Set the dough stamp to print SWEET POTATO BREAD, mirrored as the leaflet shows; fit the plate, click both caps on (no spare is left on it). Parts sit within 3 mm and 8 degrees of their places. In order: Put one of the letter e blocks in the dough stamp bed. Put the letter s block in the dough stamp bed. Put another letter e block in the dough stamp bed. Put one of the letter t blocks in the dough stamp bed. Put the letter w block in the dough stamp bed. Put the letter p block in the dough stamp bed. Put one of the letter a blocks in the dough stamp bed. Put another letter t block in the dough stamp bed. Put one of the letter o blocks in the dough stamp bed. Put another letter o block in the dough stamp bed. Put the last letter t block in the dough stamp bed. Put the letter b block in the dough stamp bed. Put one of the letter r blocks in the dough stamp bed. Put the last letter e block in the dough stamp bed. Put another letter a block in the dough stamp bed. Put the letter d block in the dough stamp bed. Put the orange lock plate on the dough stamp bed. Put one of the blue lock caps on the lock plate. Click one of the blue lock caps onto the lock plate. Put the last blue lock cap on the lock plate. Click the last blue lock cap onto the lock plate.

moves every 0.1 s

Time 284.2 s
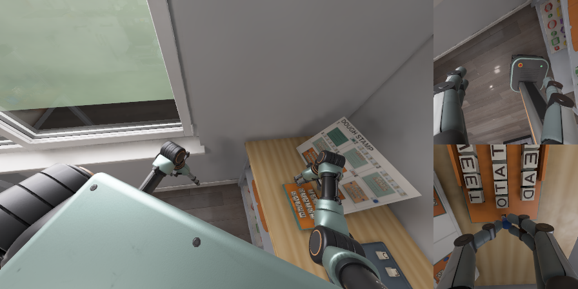C554 R612683320499600501401499490008t500486644i512510646m488512646e578619248 L460672323500600500592500460126t500575645i512426647m488426647e419625256

R500499498
hold
hold
hold
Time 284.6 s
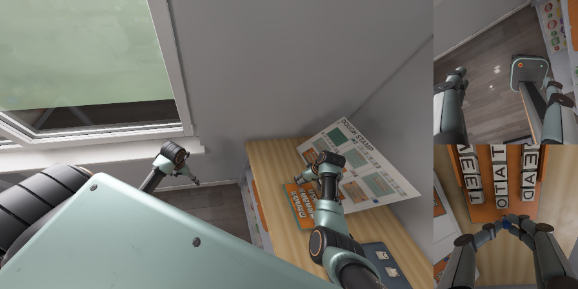C554 R612683320499600501401499490008t500486644i512510646m488512646e578619248 L460672323500600500592500460126t500575645i512426647m488426647e419625256

R503502500
R505506501
R504509500500500501500
R502510500
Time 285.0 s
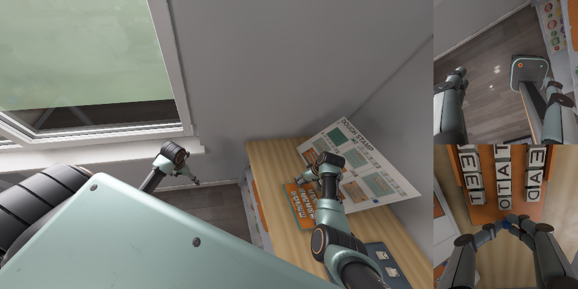C554 R614686320499600500401499490008t500486644i512510646m488512646e579618249 L460672323500600500592500460126t500575645i512426647m488426647e419625256

R500508500
R499507500
R499505499
R500502499
